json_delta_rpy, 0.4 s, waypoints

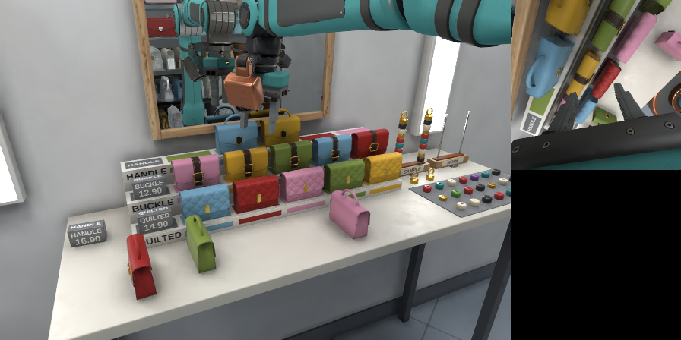R 765 35 218, 7 5 -100, -75 -66 -8, 57. Base. Camera 77 345 436, 84 -37 -40, -41 -91 -1

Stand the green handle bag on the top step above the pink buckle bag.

{"arm": {"position": {"x": -46.5, "y": 68.6, "z": -32.6}, "rotation": {"roll": -1.9, "pitch": 2.8, "yaw": 32.0}}, "base": {"forward": -0.1, "left": 0.0, "turn_left": 0.0}}
